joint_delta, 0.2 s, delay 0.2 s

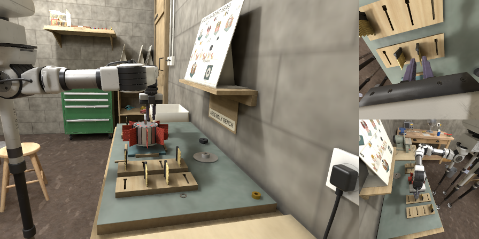R joints 14 93 -89 98 -87 91 -9, 669 304 121, 0 0 -100, 100 6 0, 17. Torso joints 616. Base. Camera 632 -762 377, 17 96 -24, 99 -16 3

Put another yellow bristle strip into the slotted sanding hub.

R503492491503491490500500 B500500500
